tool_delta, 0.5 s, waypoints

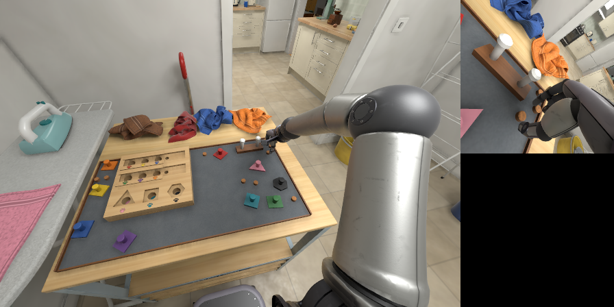R 166 503 508, 0 100 0, -15 0 99, 21, tips 12 15 104, 13 61 105, 5 36 62, -8 34 56. Base. Head -12 47. Camera 1401, 0 73 68, 100 0 0

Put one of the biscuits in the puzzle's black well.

R499500504500500503497t500502500i499500500m500500500r500499500 B500500500
